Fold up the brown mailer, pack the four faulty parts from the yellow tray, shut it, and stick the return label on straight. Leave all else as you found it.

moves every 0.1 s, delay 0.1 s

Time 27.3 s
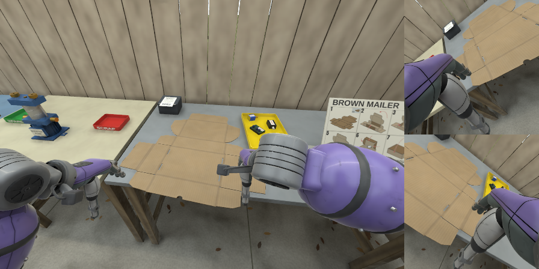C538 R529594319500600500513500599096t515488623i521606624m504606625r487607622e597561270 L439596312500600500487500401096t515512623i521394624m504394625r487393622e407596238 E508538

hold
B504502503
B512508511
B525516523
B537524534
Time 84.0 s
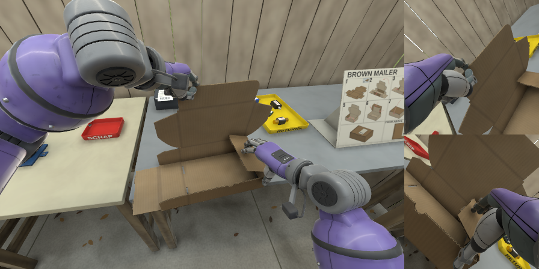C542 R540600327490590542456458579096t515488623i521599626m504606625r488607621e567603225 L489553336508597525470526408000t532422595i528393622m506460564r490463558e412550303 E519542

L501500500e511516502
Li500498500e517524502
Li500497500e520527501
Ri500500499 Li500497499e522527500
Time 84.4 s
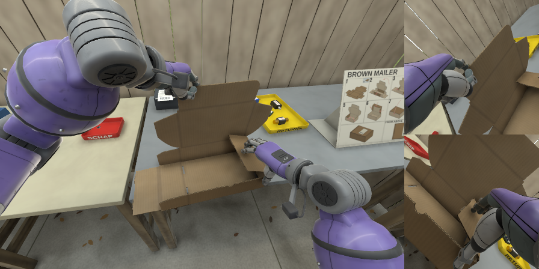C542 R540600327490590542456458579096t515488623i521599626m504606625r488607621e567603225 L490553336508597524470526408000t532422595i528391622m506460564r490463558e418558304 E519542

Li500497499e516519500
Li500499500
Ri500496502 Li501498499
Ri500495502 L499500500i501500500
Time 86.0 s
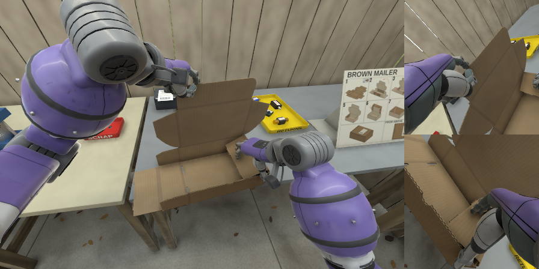C542 R539606331514598515442496581096t515486622i521596627m504607625r488607621e568595245 L489549337508597524470526408000t532422595i529389619m506459564r490463558e421558305 E519542

R500500500499500500500i500509498 L471490509497508499500i500504503e457481482
R498497501495500496500t500503501i500508498 L458501502495512498500i500502501
R497494503490500492500e504482525 L454512493494516498500e445502453
R499493504489497490500e509476529 L461521486495517499500e452507449
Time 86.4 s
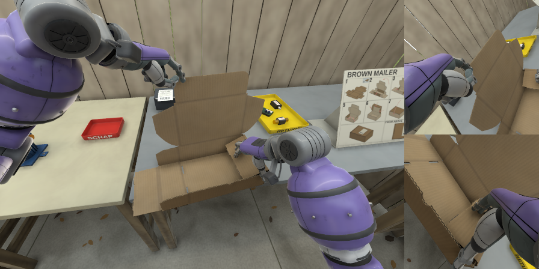C542 R538604331519598508442505581096t515488623i521605624m504607625r488607621e569592250 L474549338513598516455521413000t532422595i529390621m506459564r490463558e400554292 E519542

R502494505490494491500m500498501e512476525 L473527483497517499500e470518455
R503495505493490492500e512476521 L482535482498517500500e489536460
R503497506495487492500t500499500e511479517 L487547482499517500500e497545458
R503498506497485493500e508483512 L491553484500517500500e501542456
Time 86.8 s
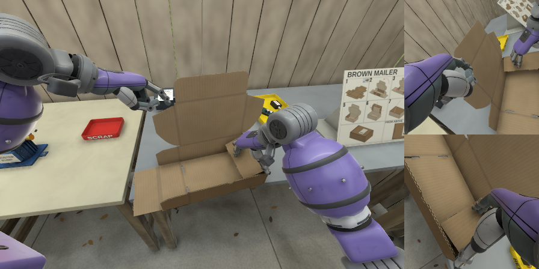C542 R539602332531595501433521572096t515489623i521605624m504606626r488607621e573583258 L465563330517598510436519426000t532422595i529390621m506459564r490463558e393566275 E519542

R504499506499483494500e506488509 L496559485501517500500e504539457
R504499506501483496500 L502557490501515500500e508532465
R504501506503482498500 L507559493502514501500e510527470
R505501506504482500500m500501499 L512558495502512501500e511521477
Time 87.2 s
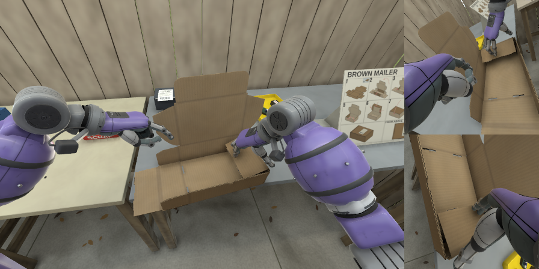C542 R541601335535593510419525553096t515488623i521605624m504605626r488607621e576579260 L465586326520598508421521443000t532422595i529390621m506459564r490463558e396580259 E519542

R505502506505482501500m500502499 L516557496502510502500e512519484
R505503505506484502500 L520554498502507503500e514517490
R505504505507485505500 L523553499501504504500e517518494
R505506505506485508500 L521544499501502504500
